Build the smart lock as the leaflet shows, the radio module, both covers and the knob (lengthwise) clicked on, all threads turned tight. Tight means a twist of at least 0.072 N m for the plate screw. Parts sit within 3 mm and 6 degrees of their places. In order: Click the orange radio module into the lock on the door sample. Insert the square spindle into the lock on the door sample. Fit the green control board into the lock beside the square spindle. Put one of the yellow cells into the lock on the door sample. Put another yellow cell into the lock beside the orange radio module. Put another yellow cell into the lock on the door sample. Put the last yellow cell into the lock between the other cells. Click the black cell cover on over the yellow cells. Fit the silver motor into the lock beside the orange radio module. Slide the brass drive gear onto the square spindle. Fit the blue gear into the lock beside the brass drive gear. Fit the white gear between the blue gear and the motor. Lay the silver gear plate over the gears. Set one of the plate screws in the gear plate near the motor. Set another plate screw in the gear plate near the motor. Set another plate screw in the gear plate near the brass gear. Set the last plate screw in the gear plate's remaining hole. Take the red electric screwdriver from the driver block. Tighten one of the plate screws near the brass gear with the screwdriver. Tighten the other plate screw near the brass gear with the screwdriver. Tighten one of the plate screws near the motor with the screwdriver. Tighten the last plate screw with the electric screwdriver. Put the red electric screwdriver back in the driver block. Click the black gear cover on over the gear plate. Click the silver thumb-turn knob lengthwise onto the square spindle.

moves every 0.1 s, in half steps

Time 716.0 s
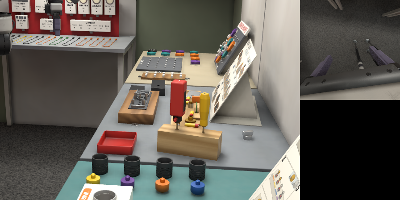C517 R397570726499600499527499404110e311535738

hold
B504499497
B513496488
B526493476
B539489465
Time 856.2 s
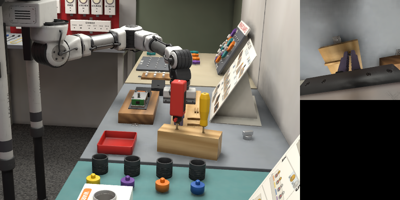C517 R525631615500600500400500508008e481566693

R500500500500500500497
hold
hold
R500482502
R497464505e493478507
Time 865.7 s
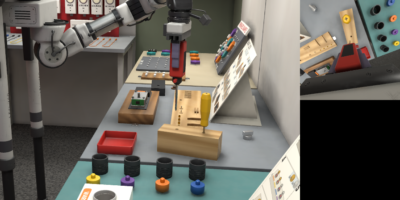C517 R520570576499600501469501405042e490533658

R470422588e457468571
R462452611500500500500e452488596
R457478624e445504609
R456494628e441516613
R456500630e435524609
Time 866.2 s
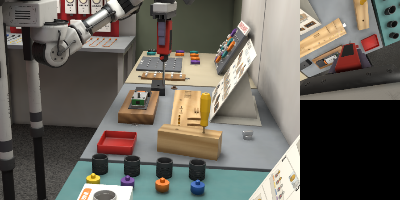C517 R509558607500600500469500405042e477530682

R454500629e428530604
R454500629e422534596
R456504628e400516590
R457522624e383510585
R458544616e381516576
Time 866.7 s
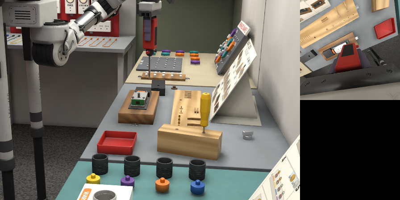C517 R498560637500600500469500405042e453536707

R470570590e397520557
R480586559e421520539
R488576528e456522524
R496550509e485520513
R500524502e497510505
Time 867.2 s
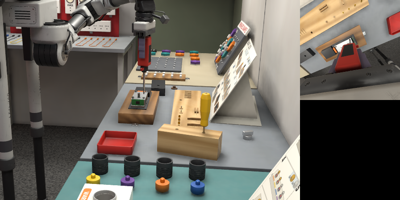C517 R493579651499600501469500405042e436542717

hold
hold
hold
R500504500
R502510500
R502510500
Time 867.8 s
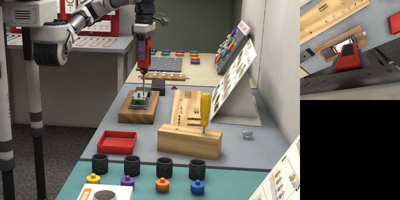C517 R493581651499600501469500405042e436543717

R500510500
R498510500
R500510500
R500512500
hold
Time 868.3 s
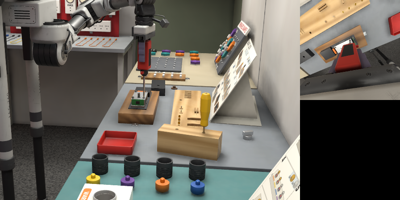C517 R493582651500600500469500405042e436544717

hold
R500512500
hold
hold
R500512500
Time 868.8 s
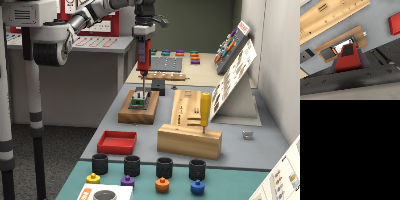C517 R493582651500600500469500405042e436544717

hold
R500512500
hold
hold
R500512500
